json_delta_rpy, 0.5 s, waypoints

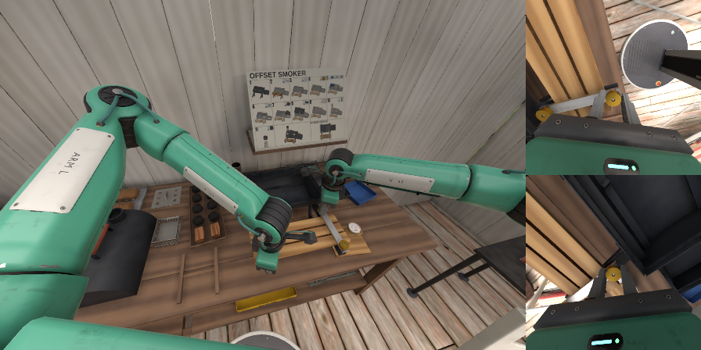R 563 -169 161, 0 1 -100, 98 -19 0, 26. L 353 11 161, 0 0 -100, -99 12 0, 29. Base. Head 6 41. Camera 140 8 678, 75 8 -66, 10 -99 0

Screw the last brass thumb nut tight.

{"right": {"position": {"x": 1.3, "y": -1.7, "z": -0.1}, "rotation": {"roll": -0.4, "pitch": -0.4, "yaw": 5.2}, "grip": 0.37}, "left": {"position": {"x": 0.0, "y": 0.4, "z": -0.1}, "rotation": {"roll": 0.1, "pitch": 0.1, "yaw": 5.0}, "grip": 0.33}, "head": {"pan": -0.1, "tilt": 0.0}}
